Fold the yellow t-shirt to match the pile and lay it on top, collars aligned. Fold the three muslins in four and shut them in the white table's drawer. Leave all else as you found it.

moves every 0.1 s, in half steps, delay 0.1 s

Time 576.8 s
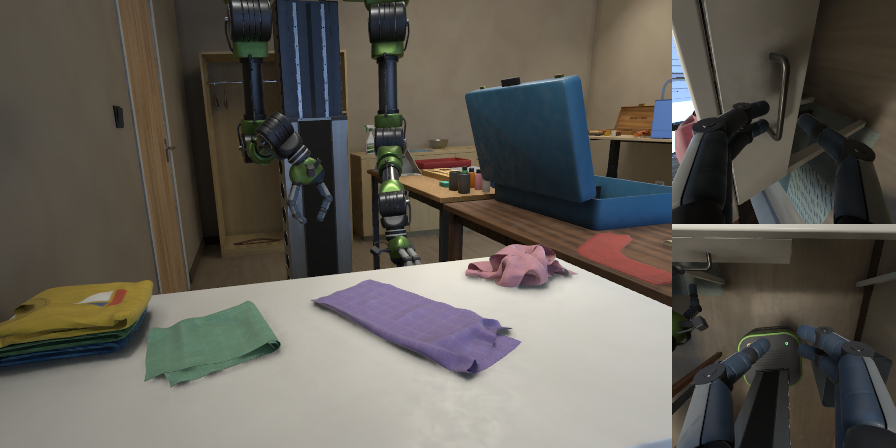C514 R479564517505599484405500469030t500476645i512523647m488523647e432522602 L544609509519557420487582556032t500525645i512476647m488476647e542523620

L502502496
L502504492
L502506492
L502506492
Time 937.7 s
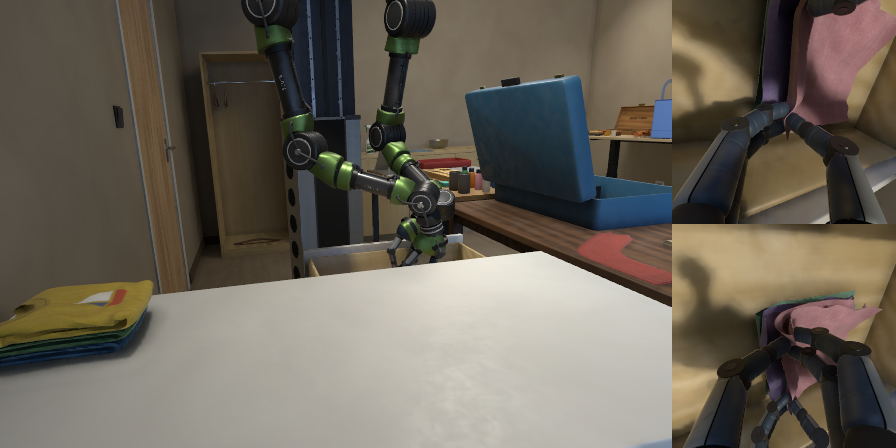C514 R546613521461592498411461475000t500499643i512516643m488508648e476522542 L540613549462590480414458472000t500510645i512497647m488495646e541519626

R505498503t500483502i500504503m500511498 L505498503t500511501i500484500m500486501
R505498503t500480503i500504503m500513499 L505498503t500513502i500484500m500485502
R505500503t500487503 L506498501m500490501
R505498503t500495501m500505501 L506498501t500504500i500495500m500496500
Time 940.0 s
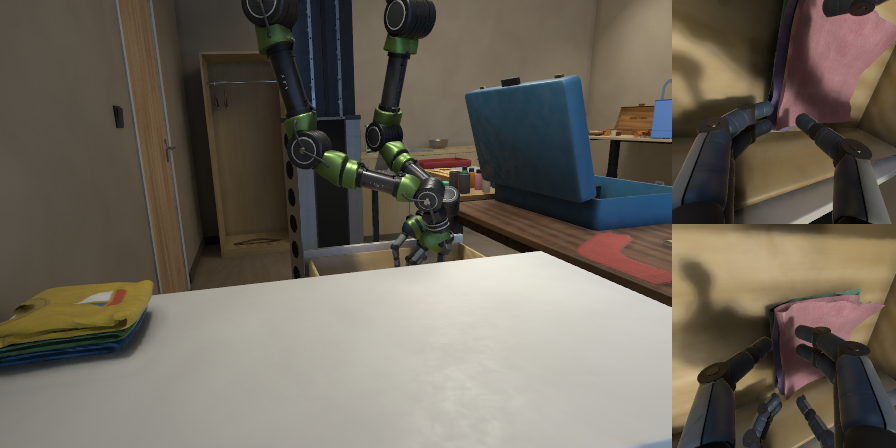C514 R552610522462593498410463477024t500479646i512520647m488520646e479522541 L545611551464591480414459470025t500522645i512480647m488480646e538519625

R513442505501500489500 L513442505504500484500
R505434503502498487500 L505434503502500483500
R499432502501498485500 L499430502501500485500
R494434499501500485500 L493432501501500485500
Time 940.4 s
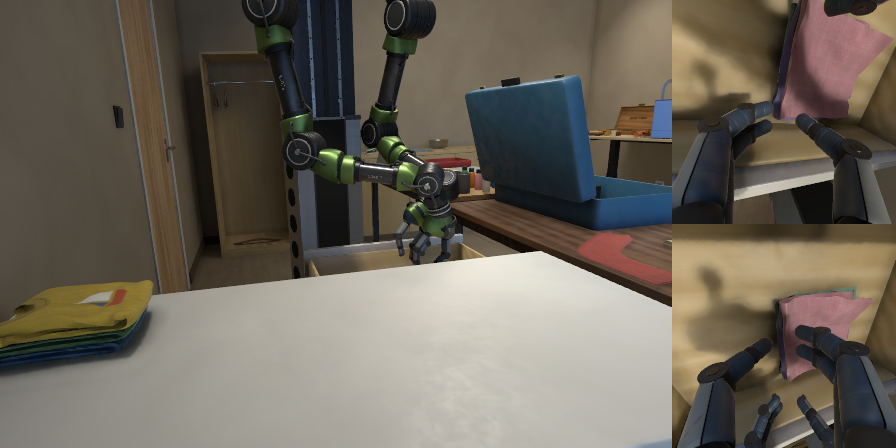C514 R554600523469595499408470476024t500479646i512520647m488520646e476523543 L548600552473594482410468469025t500522645i512480647m488480646e535516630

R490436497500502487500 L489436499501500485500
R487438495500504487500 L487438495501500485500
R484444496500504487500 L484444496500500487500
R481452497501502489500 L482450495499500488500
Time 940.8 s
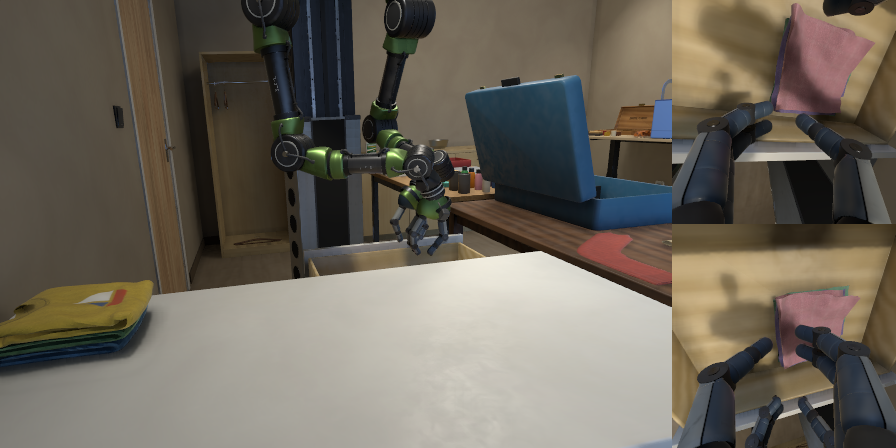C514 R553589522478598499405478477024t500479646i512520647m488520646e468524545 L546589551482597483408477469025t500522645i512480647m488480646e536513639

R486468497 L486468497
R492484498499500497500 L492484498
L498496499500500500500
hold
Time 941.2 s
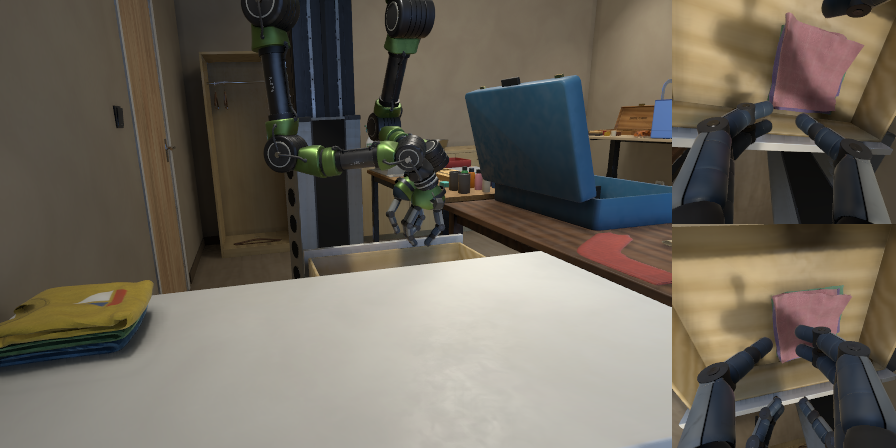C514 R551584522482598499404482478024t500479646i512520647m488520646e463524546 L544584551486597482407481469025t500522645i512480647m488480646e541511644

hold
hold
R486490488502498496500 L487498512502502496500
R472482475501498494500 L477494522504502493500
R460476464501496489500 L468494531505504489500
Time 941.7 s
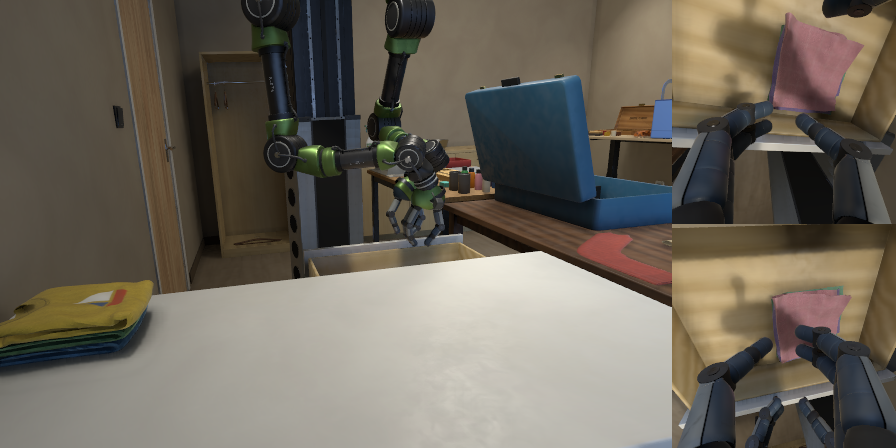C514 R551583521482598499404483478024t500479646i512520647m488520646e462524546 L544584551486598483407481469025t500522645i512480647m488480646e541511645

R456474459501496489500 L467494535505504489500
R451472455501494489500 L466496536507504490500
R451472450499496488500 L464496535506504492500
R448472449498496490500 L464498535505504491500
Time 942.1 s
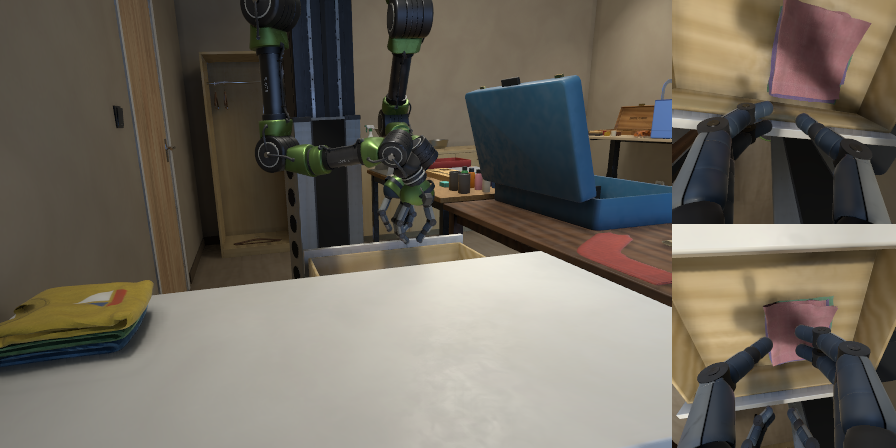C514 R543579514489599500404489475024t500479646i512520647m488520646e456524549 L539583557492599487405489471025t500522645i512480647m488480646e551508652

R444474447497498492500 L464502535505504491500
R441472443497498492500 L463504537504504493500
R440474442497498492500 L464506535504504493500
R441472440497498492500 L466506536505504494500
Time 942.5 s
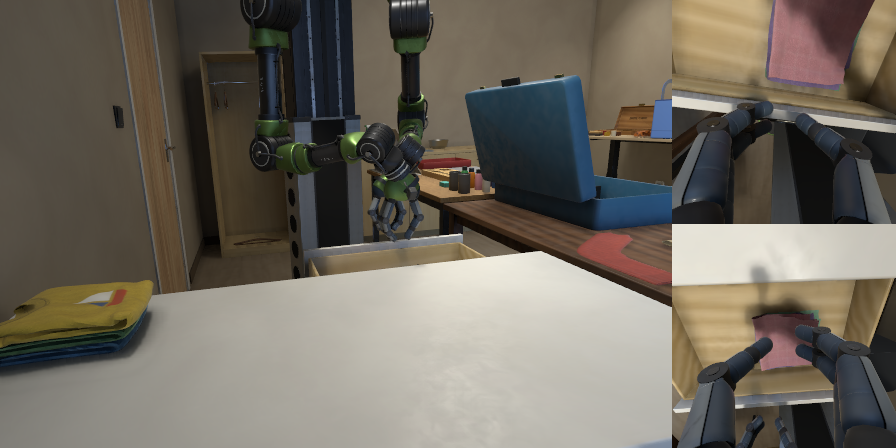C514 R534574504496600499404495473024t500479646i512520647m488520646e452524553 L532583563497599490404495473025t500522645i512480647m488480646e570505654

R441474440496498494500 L467508535505504494500
R441474440496500495500 L470512532504504493500
R441474440493500496500 L473516531503504495500
R442474441492500498500 L474520529503504495500
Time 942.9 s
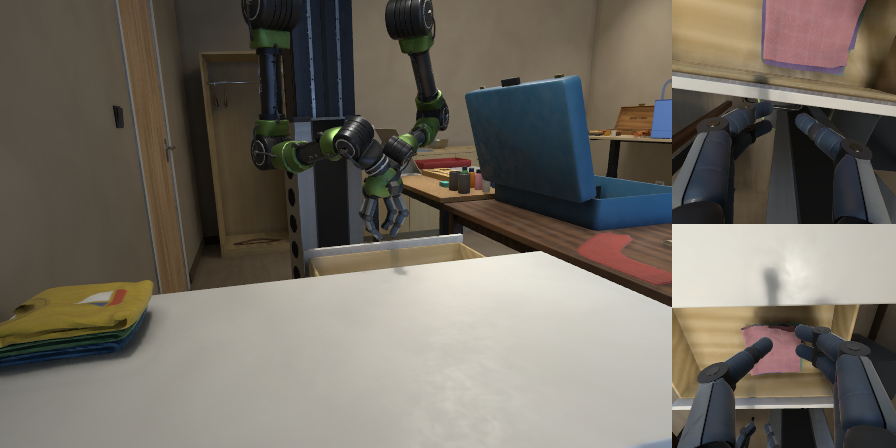C514 R523569493501600497404500472024t500479646i512520647m488520646e452523556 L527585569502600493403500475025t500522645i512480647m488480646e588505647

R443476444492500498500 L477524528503504495500
R445476445493500501500 L479530523501504494500
R446478448493500501500 L485536517501504494500
R449480449493500501500 L491542509
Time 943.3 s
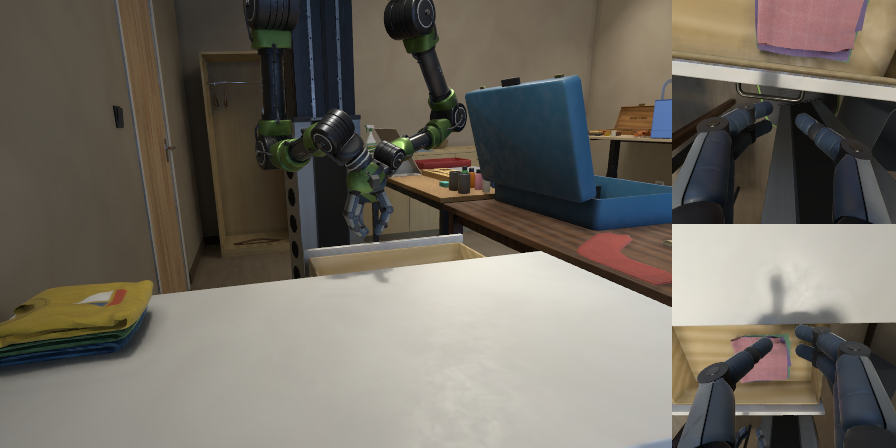C514 R513565483503600493404500472024t500479646i512520647m488520646e454524557 L523589574505600494403504478025t500522645i512480647m488480646e598506636

R450482452494500499500 L497548505
R452482458494500499500 L498554504
R457484465494500499500 L499556502
R472490477 L499540502
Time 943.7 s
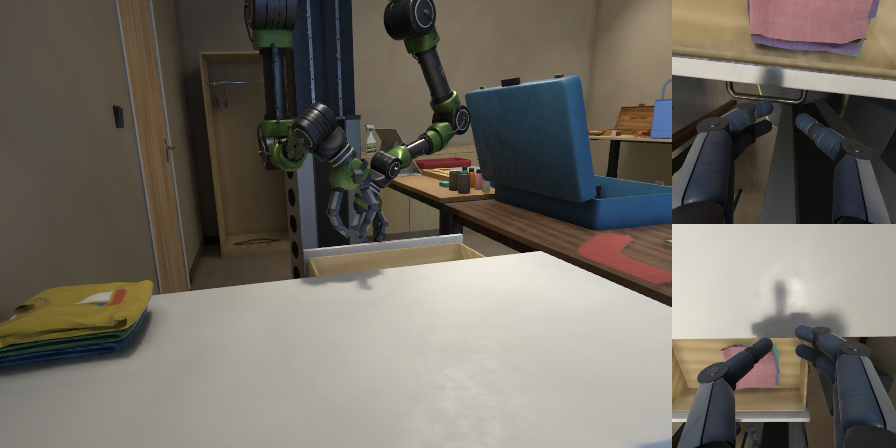C514 R505561474503599489404500472024t500479646i512520647m488520646e457524554 L522597575507600495402506479025t500522645i512480647m488480646e598508631

hold
hold
hold
hold
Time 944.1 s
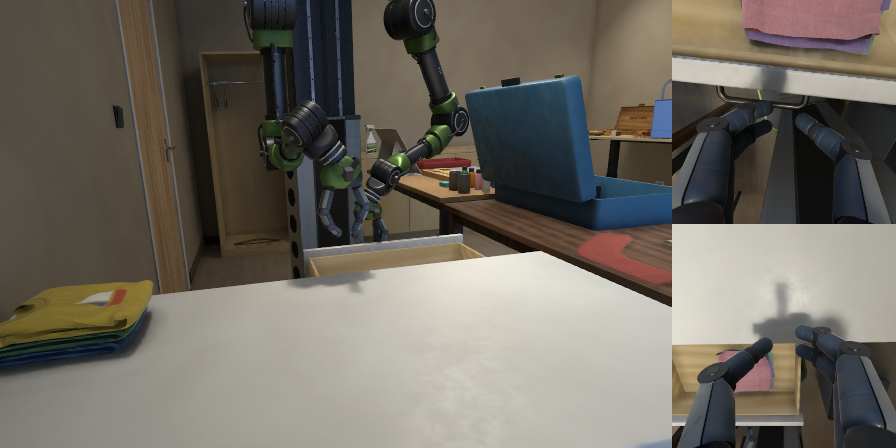C514 R501560471504599487404500472024t500479646i512520647m488520646e457524553 L522602576507600495402506479025t500522645i512480647m488480646e597509630

hold
L502502487498500499500
L505504473496498498500
L507504461496496500500
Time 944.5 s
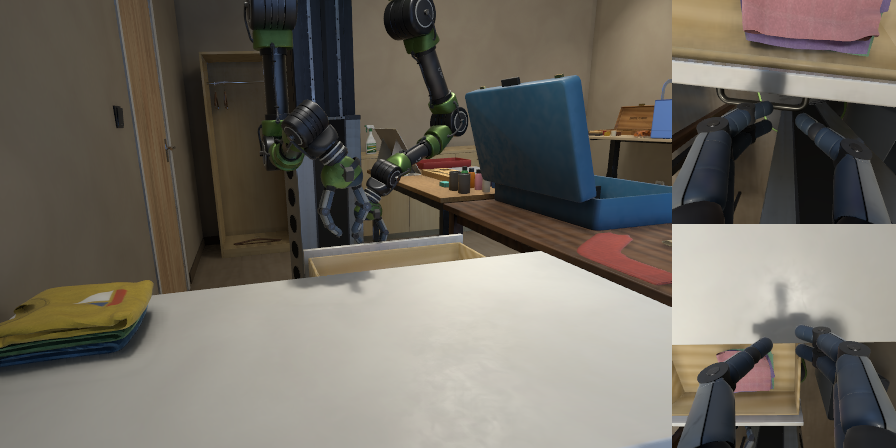C514 R501560471503599487404499472024t500479646i512520647m488520646e457524553 L522603574507600494402506479025t500522645i512480647m488480646e596509631

L507502459494496499500
L508500457494498499500
L509500451492500498500
L511500447490500497500
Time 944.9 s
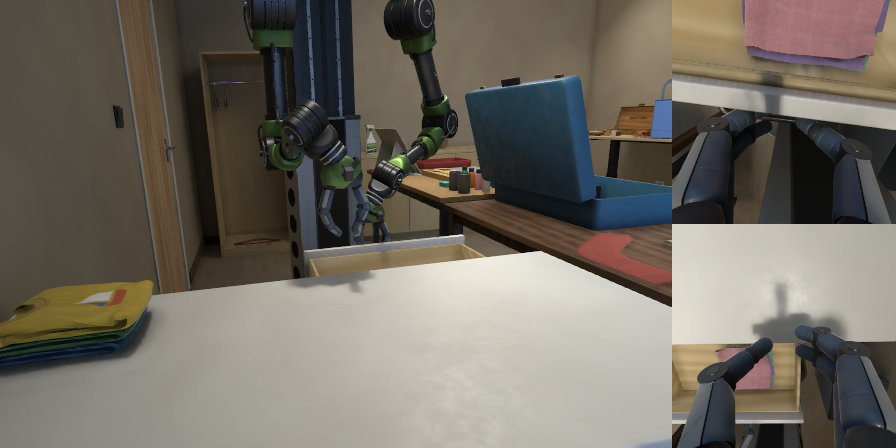C514 R501560471503599487404500472024t500479646i512520647m488520646e457524553 L524603567508599491403505476025t500522645i512480646m488480646e589511635

L510500445490500497500
L510500445490500497500
L509500442489500499500
L512500441487500498500
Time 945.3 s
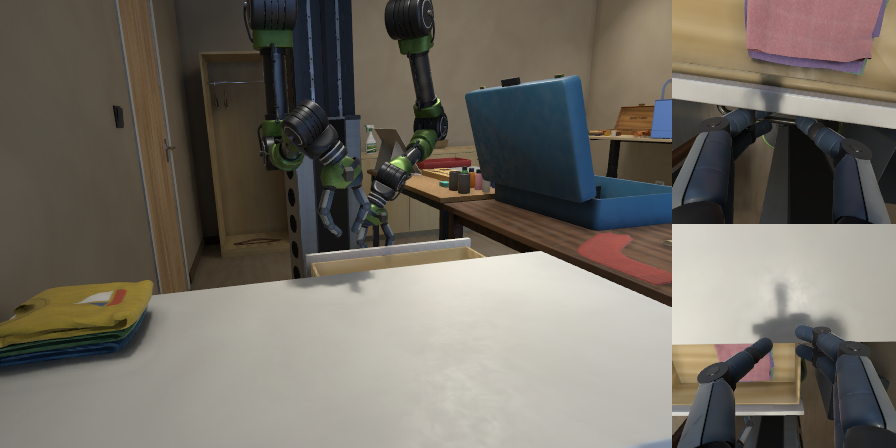C514 R501560471503599487404500472024t500479646i512520647m488520646e457524553 L526603558509599486403505476024t500522645i512481646m488480646e581513636

L511498438487500500500
L511498438487500500500
L511498438485500499500i500498500
L512498437485502499500
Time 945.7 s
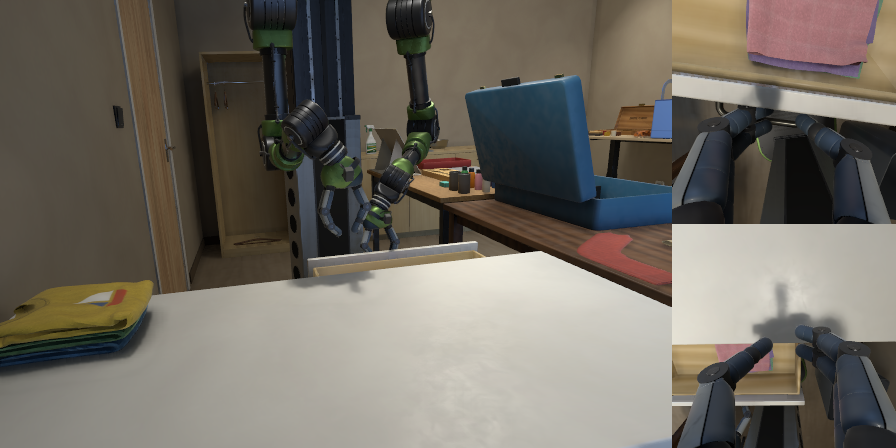C514 R501560471503599487404500472024t500479646i512520647m488520646e457524553 L528604548509597479403503475024t500522645i512481646m488480646e574515636

L512498437484502501500
L512498437486502502500i500498501
L512498437487500500500
L512498437487500498500i500499501
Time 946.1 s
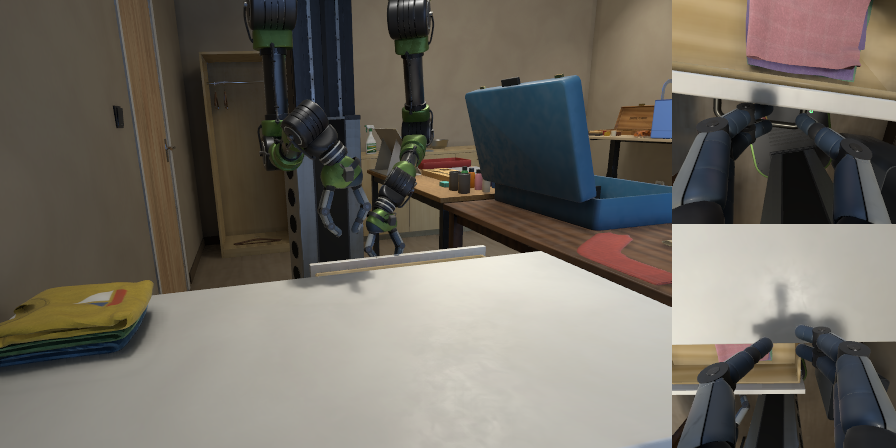C514 R501560471503599487404500472024t500479646i512520647m488520646e457524553 L530604537508595471403501475025t500522645i512480646m488480646e569517633

L512498437487500498500
L511498438
L512498441492502498500
L511498443
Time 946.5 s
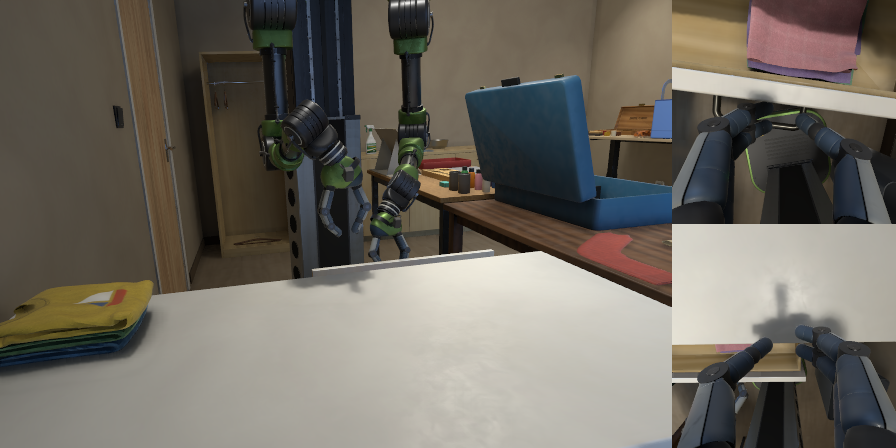C514 R501560471503599487404500472024t500479646i512520647m488520646e457524553 L532604526509594466403500475025t500522645i512480647m488480646e564519628

L511498443492502498500
L510496445
L509496446494500499500
L508496448495500497500
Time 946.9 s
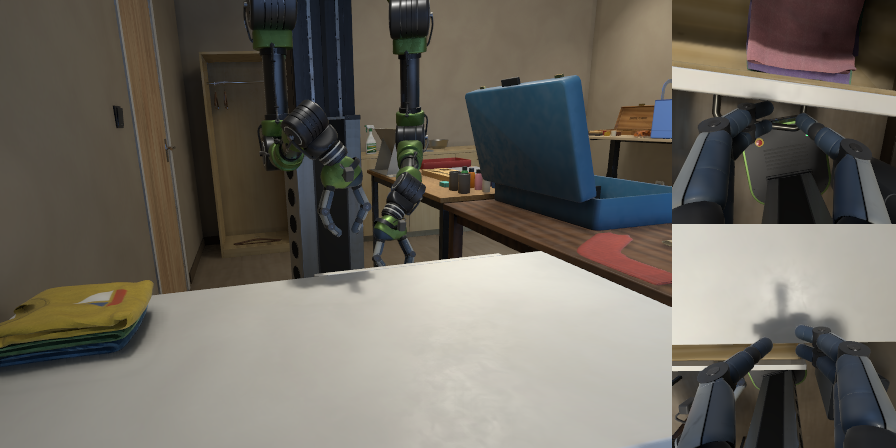C514 R501560471503599487404500472024t500479646i512520647m488520646e457524553 L534604517509592463403500476025t500522645i512480647m488480646e561521622

L509498451495500497500
L508498454495500497500
L507496459495500497500
L506496471i500499500
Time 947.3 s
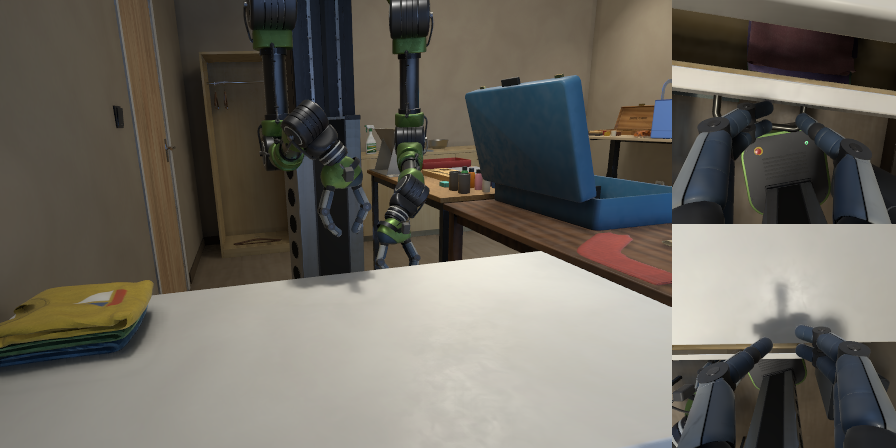C514 R501560471503599487404500472024t500479646i512520647m488520646e457524553 L536604509510591461403500476025t500522645i512480647m488480646e559523616

hold
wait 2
L499498497
L500498496
L500498491
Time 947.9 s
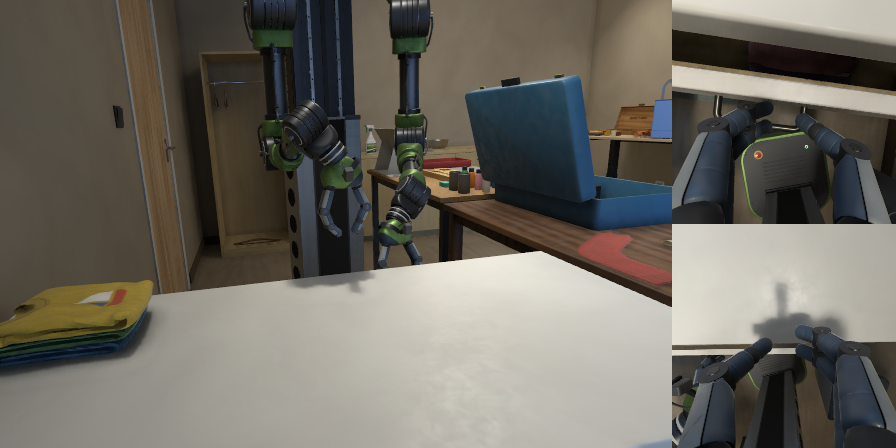C514 R501560471503599487404500472024t500479646i512520647m488520646e457524553 L537604506511591460403500475025t500522645i512480647m488480646e559523613

L501496489
L501496489
L501496489
L500498487
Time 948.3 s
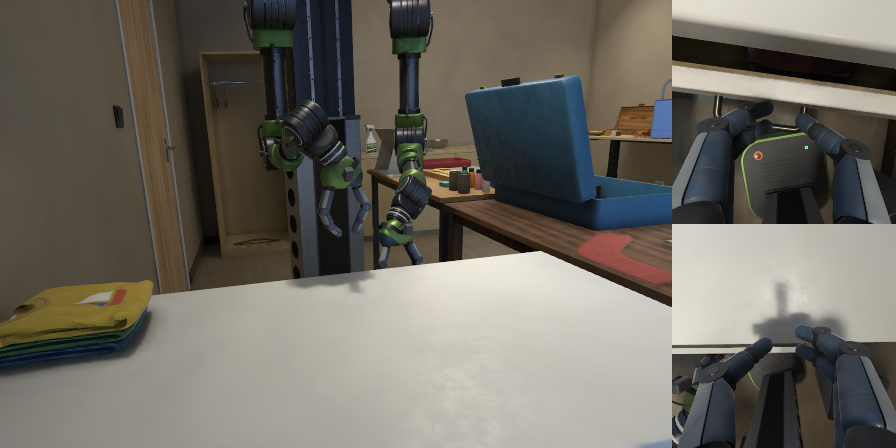C514 R501560471503599487404500472024t500479646i512520647m488520646e457524553 L537604505511591460403500475025t500522645i512480647m488480646e558523612

L501498485
L501496485497502501500
L503496486
L503496486
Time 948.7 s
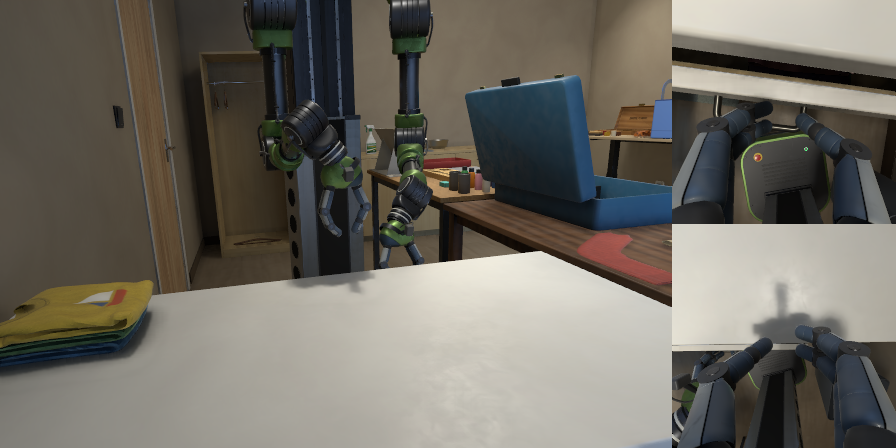C514 R501560471503599487404500472024t500479646i512520647m488520646e457524553 L537604503510591460403500476025t500522645i512480647m488480646e558523610

L501496485498500499500
L501496485
L501496485i500500501
L501496485i500501500
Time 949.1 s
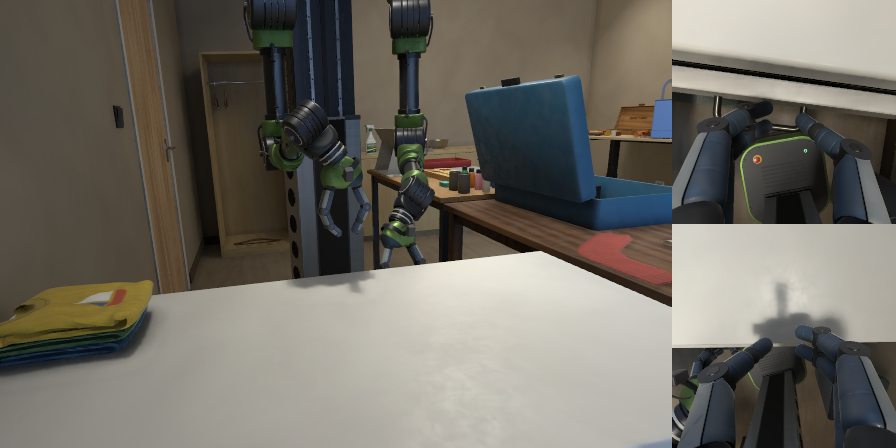C514 R501560471503599487404500472024t500479646i512520647m488520646e457524553 L538604501510591459403500476025t500522645i512480647m488480646e558524608

L500496487
L500496487
L502496487
L500496487
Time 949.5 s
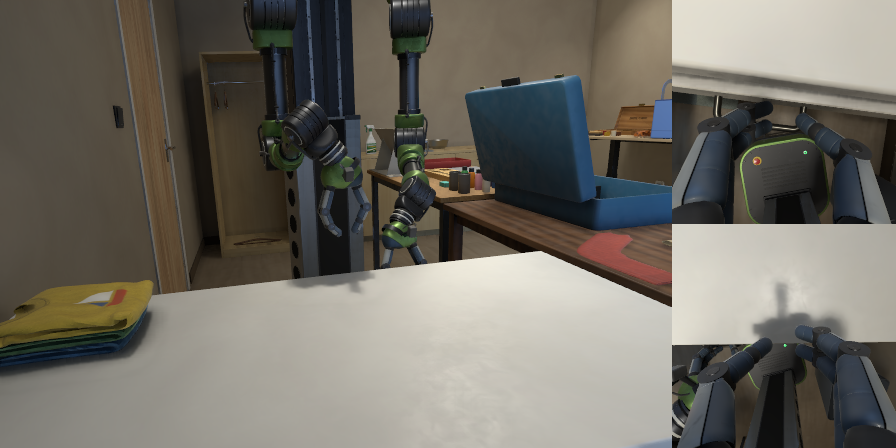C514 R501560471503599487404500472024t500479646i512520647m488520646e457524553 L538604498510591459403500475025t500522645i512480647m488480646e557524606

L500496487
L500496487
L502496487i500501499
L501496489
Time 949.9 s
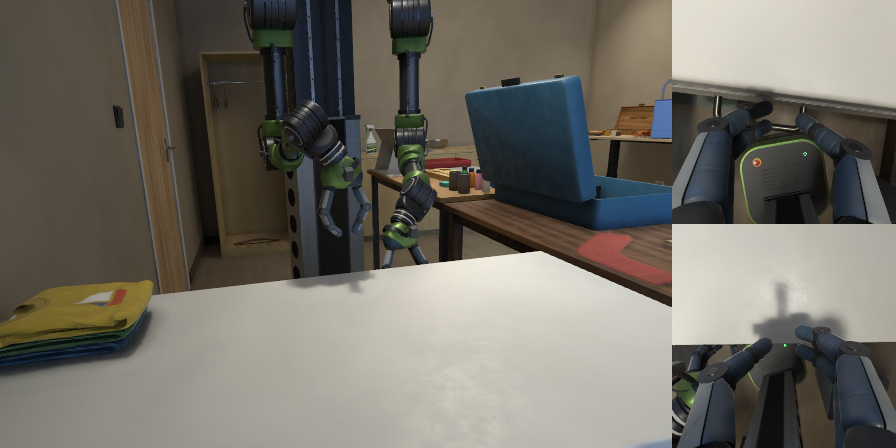C514 R501560471503599487404500472024t500479646i512520647m488520646e457524553 L538604497510591459403500476025t500522645i512480647m488480646e557524605

hold
hold
R498496504498500499500t500496500i500504500m500504501 L495494511t500505500i500495500m500495500
R498494504t500488500i500512500m500513501 L493492528t500513500i500485500m500486500
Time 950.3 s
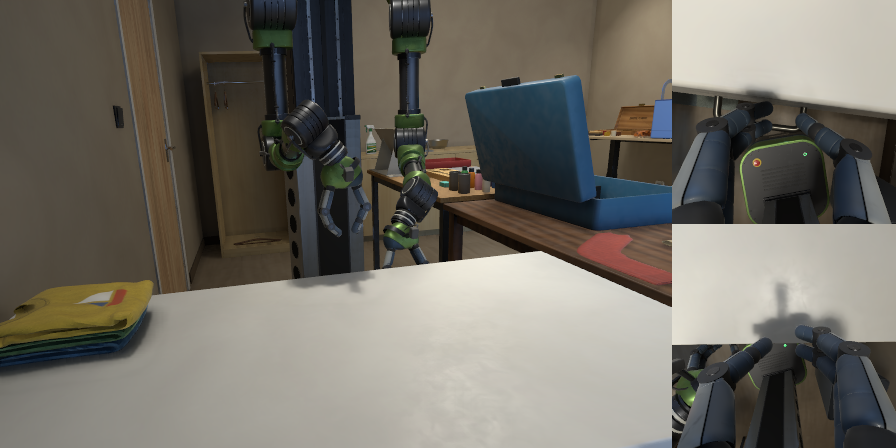C514 R501560471503599487404500472024t500479646i512520647m488520646e457524553 L539604496510591459403500475025t500522645i512480646m488480646e557524604

R496492507496500498500t500480500i500520499m500520500 L490492546t500521500i500475499m500479500
R497490510t500475500i500525500m500525500 L490488551t500525500i500474500m500475500
R497488510496500500500t500473500i500527500m500527500 L492482552t500527500i500474500m500473500
R495488509t500476500i500525500m500525500 L498476548t500527500i500475500m500474500
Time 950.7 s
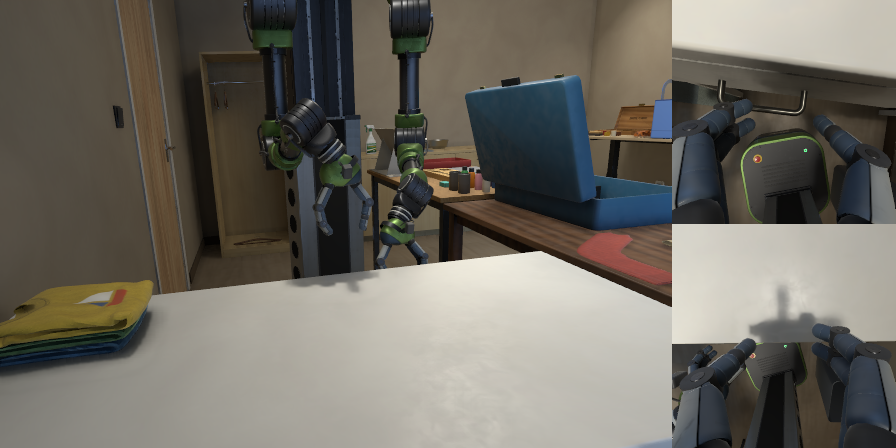C514 R501559471504599485404500472070t500455646i512543647m488543647e457524555 L537602503510590459403500476074t500546646i512454646m488456647e558523610

R496490507496500500500t500474499i500523500m500523500 L504466545t500525500i500481501m500475500
R496490507 L509454543
R496488507496500498500i500511499m500511499 L515444541i500491499m500491499
R495488509 L519440541502500501500i500494499
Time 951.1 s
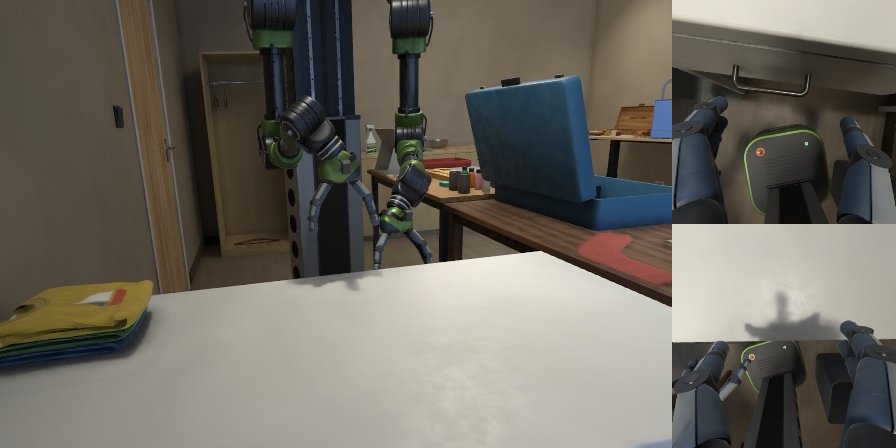C514 R500557472504598483404499472126t500426645i512570647m488569647e456524557 L538595511510590459403500476126t500574646i512431647m488427647e559522620

R495488509496500498500 L523442534
R495490509m500501500 L526444529503500499500
R496490507496500500500 L529448526503500499500
R497490505 L532450525
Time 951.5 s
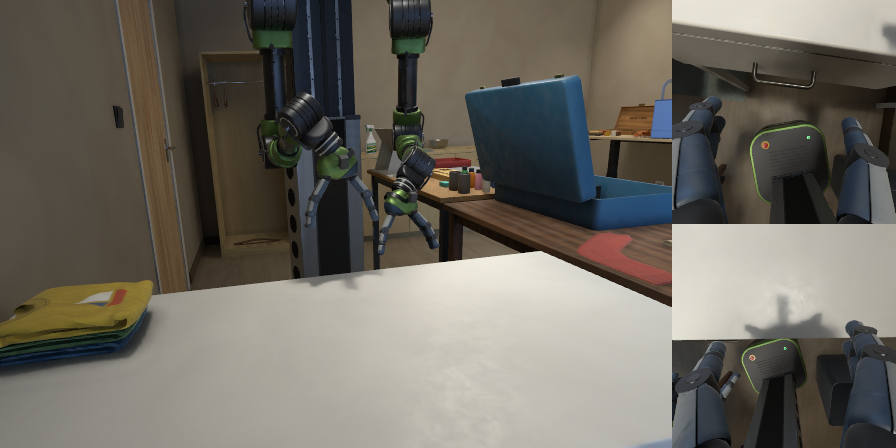C514 R499555474505598481404500472126t500425645i512574647m488574647e456523559 L542585517510591460403500476126t500575646i512426646m488426647e558520628

R497490505 L534454522502500501500
R497492505498500499500 L536456521504500500500
R497492505 L537458519
R497494505496500498500 L538460517
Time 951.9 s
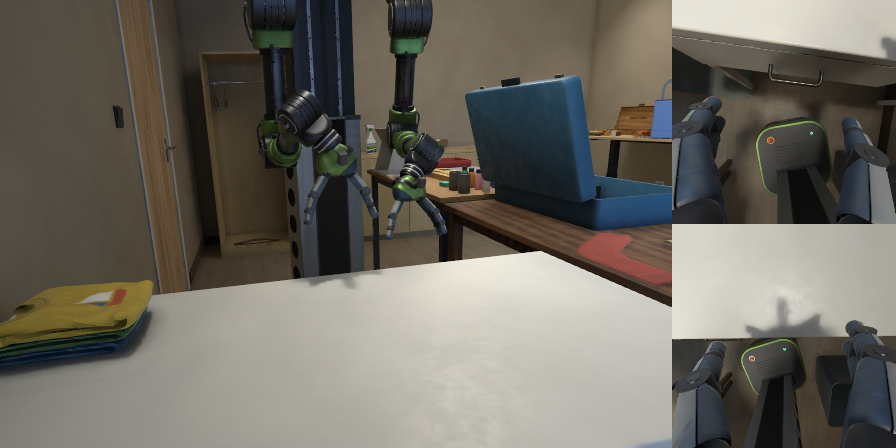C514 R499554475505598480404499472126t500425645i512574647m488574647e455523560 L549577521509592461403500476126t500575646i512426646m488426647e555518632

R497494505 L537464515502500501500
R497494505 L534468513
L523478507
hold
